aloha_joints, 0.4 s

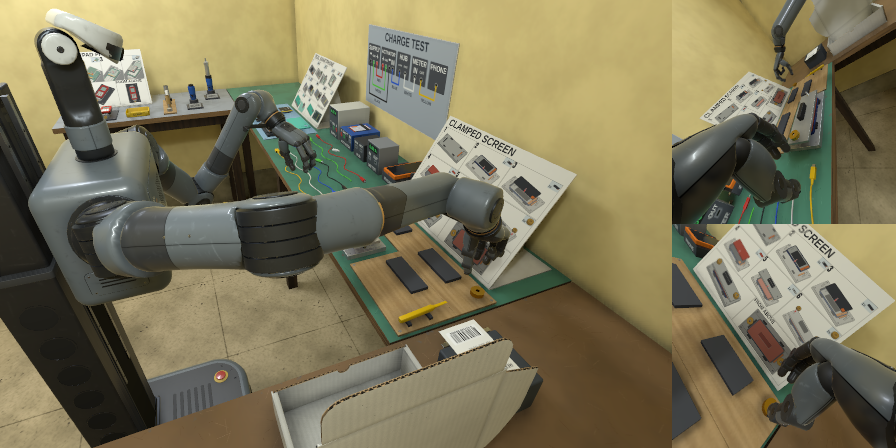R joints 97 67 -102 77 110 -40 3, 731 -288 892, 0 1 -100, 92 39 0, 40, tips 17 18 124, 26 75 125, 6 75 124, -13 40 66. L joints 18 30 17 129 70 -102 -21, 502 251 920, 18 -13 -97, -57 80 -21, 40, tips 17 -18 123, 26 -75 125, 6 -75 124, -13 -41 67. Torso joints 503. Base. Camera 228 -766 1398, 30 78 -55, 93 -36 0
[0.310, 0.532, 0.299, 2.257, 1.220, -1.773, -0.369, 0.42, 0.017, -0.018, 0.123, 0.026, -0.075, 0.125, 0.006, -0.075, 0.124, -0.013, -0.041, 0.067, 1.698, 1.168, -1.776, 1.352, 1.923, -0.703, 0.046, 0.42, 0.017, 0.018, 0.124, 0.026, 0.075, 0.125, 0.006, 0.075, 0.124, -0.013, 0.040, 0.066, 0.503, 0.000, 0.000, 0.000]

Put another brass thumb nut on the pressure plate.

[0.310, 0.532, 0.299, 2.258, 1.221, -1.774, -0.369, 0.42, 0.017, -0.018, 0.123, 0.026, -0.075, 0.124, 0.006, -0.075, 0.124, -0.013, -0.041, 0.067, 1.634, 1.147, -1.774, 1.303, 1.920, -0.659, 0.028, 0.42, 0.017, 0.019, 0.124, 0.026, 0.075, 0.125, 0.006, 0.075, 0.124, -0.013, 0.040, 0.066, 0.503, 0.000, 0.000, 0.000]
